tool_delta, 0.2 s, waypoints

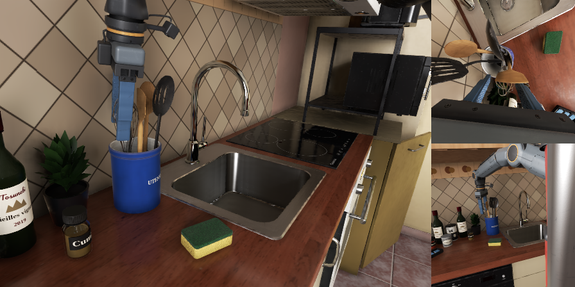R -184 163 557, -14 98 12, 41 17 -90, 72. Camera 527, 2 32 95, 100 -6 0

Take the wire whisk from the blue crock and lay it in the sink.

R500500499500500500500
